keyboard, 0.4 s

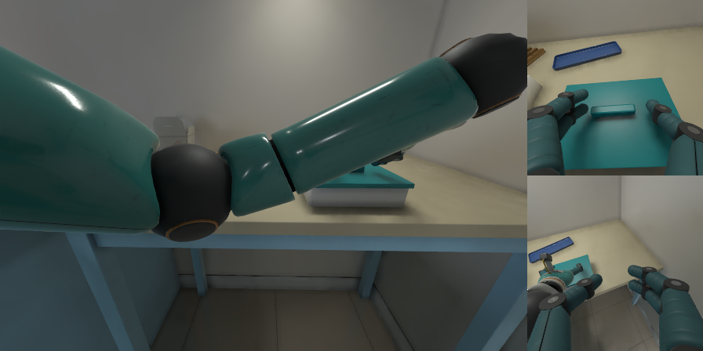R 341 -77 174, 29 56 77, 93 1 -36, 36, tips 0 -27 145, 12 26 147, -12 26 146. L 200 105 393, -1 56 83, 99 13 -7, 81, tips 0 53 145, 12 -45 146, -12 -46 146. Base. Head 32 20. Camera 194, 0 35 94, 100 0 0

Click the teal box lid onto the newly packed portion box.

L> a24 r60 s12 x6 thumb 0 -5 0
